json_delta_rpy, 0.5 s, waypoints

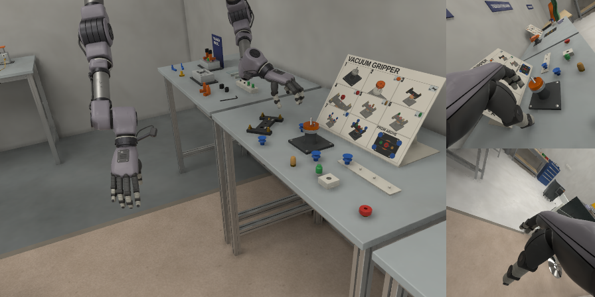R 615 -96 43, 0 0 -100, 100 0 0, 96, tips 15 -12 123, 26 105 124, 5 106 125, -16 106 122, -40 102 103. L 253 441 137, 23 25 -94, -60 -73 -34, 70, tips 15 -4 124, 24 -89 125, 5 -89 125, -11 -40 66, -27 -38 59. Base. Camera 1552 154 640, -89 2 -46, 6 99 -8

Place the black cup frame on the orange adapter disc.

{"right": {"position": {"x": 0.3, "y": -0.1, "z": 0.1}, "rotation": {"roll": 0.0, "pitch": -0.1, "yaw": 0.0}, "thumb": {"thumb_x": -0.1, "thumb_y": 0.0, "thumb_z": 0.0}}, "left": {"position": {"x": -97.9, "y": -66.6, "z": -57.1}, "rotation": {"roll": -6.6, "pitch": 5.1, "yaw": 7.1}, "thumb": {"thumb_x": 0.1, "thumb_y": 0.0, "thumb_z": 0.0}, "index": {"index_x": 0.3, "index_y": -0.1, "index_z": 0.0}, "middle": {"middle_x": 0.0, "middle_y": -0.1, "middle_z": 0.0}, "ring": {"ring_x": -0.2, "ring_y": 0.0, "ring_z": -0.6}, "little": {"little_x": -0.1, "little_y": 0.0, "little_z": 0.1}}, "base": {"forward": 0.0, "left": 0.1, "turn_left": 0.0}}
